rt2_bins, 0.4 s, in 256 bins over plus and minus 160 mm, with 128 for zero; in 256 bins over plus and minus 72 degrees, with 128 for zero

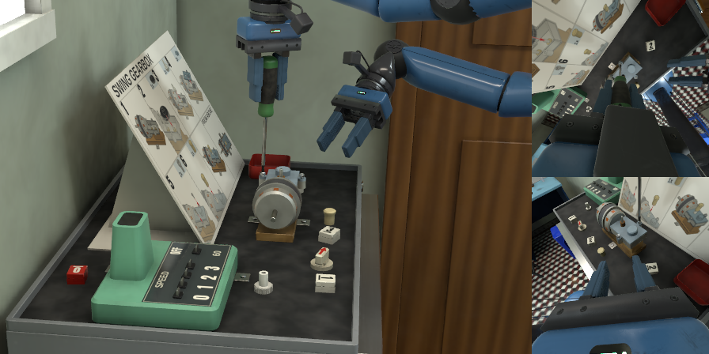R 573 -160 100, 38 74 -55, 89 -45 0, 42. L 683 -64 214, 3 -1 -100, -83 -56 -1, 30. Base. Camera 428 1333 596, 17 -92 -35, -98 -18 2

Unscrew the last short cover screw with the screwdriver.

0 128 128 128 128 128 128 140 128 129 128 127 129 214 255 128 128 128
